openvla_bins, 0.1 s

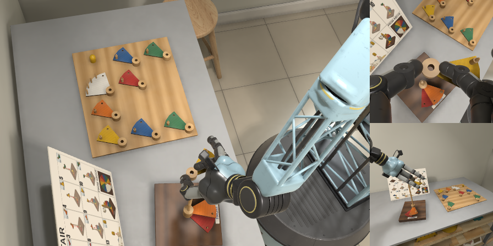R 24 129 1211, -50 -8 86, 69 -63 35, 23, tips 0 -25 176, 30 95 176, 0 21 178, -30 99 175. Camera 1433, 6 -47 -88

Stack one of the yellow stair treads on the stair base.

130 133 126 128 128 129 13 128 128 128 128 128 128 128 128 128 128 128 128
